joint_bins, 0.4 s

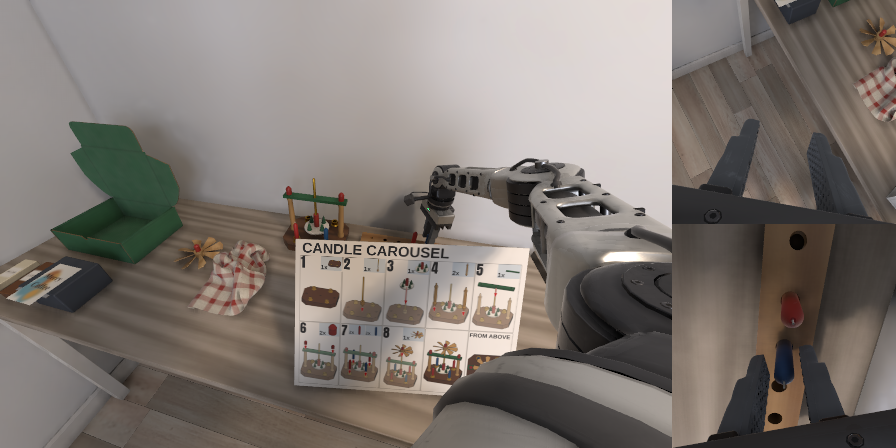R joints 70 65 -96 40 -76 68 -88, 410 -628 65, 0 0 -100, 87 -50 0, 26. L joints 114 74 -72 130 93 -98 -124, 380 279 432, 56 0 -83, 0 -100 0, 40. Torso joints 473. Base. Head -36 37. Camera 110 -51 560, 64 -47 -61, -59 -81 0

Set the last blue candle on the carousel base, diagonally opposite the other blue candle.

125 126 128 124 130 126 126 59 128 128 128 128 128 128 128 92 128 128 128 128 128 128
